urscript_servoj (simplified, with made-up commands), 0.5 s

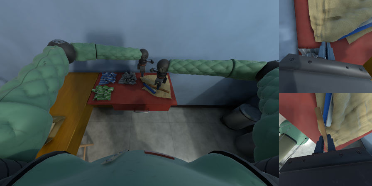R joints 80 47 -97 119 77 -81 11, 648 -158 855, 0 0 -100, 88 -47 0, 13. L joints 86 20 -104 86 87 -74 -24, 825 -30 832, 0 0 -100, -100 1 0, 4. Torso joints 681. Base. Head 0 52. Camera 141 -3 1433, 61 0 -79, 0 -100 0
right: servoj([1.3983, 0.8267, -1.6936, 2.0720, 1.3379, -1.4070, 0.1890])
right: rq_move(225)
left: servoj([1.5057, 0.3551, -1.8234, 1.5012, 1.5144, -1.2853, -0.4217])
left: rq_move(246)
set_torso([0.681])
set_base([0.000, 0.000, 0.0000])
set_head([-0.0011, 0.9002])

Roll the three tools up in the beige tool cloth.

right: servoj([1.4256, 0.9281, -1.6884, 2.0401, 1.3772, -1.4045, -0.0417])
right: rq_move(236)
left: servoj([1.5165, 0.4064, -1.8494, 1.6912, 1.4763, -1.2775, -0.2789])
left: rq_move(255)
set_torso([0.682])
set_base([0.000, 0.000, -0.0001])
set_head([0.0011, 0.8990])
